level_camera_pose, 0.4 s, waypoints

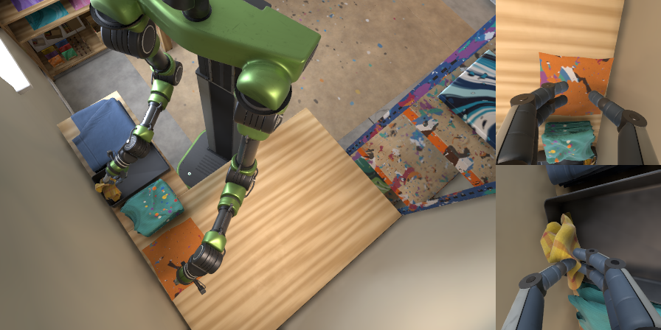R -486 1310 320, -36 89 -27, 71 45 54, 0, tips 0 -11 144, 12 1 145, -12 1 146. L -132 1212 -54, -8 99 -6, -82 -10 -57, 30, tips 0 24 146, 12 -23 147, -12 -23 146. Base. Camera 1399, 7 95 30, 100 -7 0
R379828330464589473571545554000t500500500i500500500m500500500 L467803237492599494418490443030t500500500i500500500m500500500 B500500500

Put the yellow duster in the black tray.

R382832333461587470569549553000t500523487i500484490m500480489 L467803236492599494418490443030 B500500499
